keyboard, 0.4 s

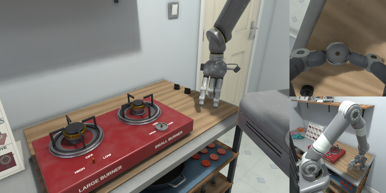R 301 418 839, -1 100 -2, -45 -3 -89, 35, tips 0 -31 157, 30 107 170, 0 28 160, -30 107 169. Base. Camera 1289, -3 43 90, 100 6 0

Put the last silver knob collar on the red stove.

> a33 r73 s31 q1 x15 thumb 0 1 0 index 0 -9 4 middle 0 -2 -1 ring 0 -8 4
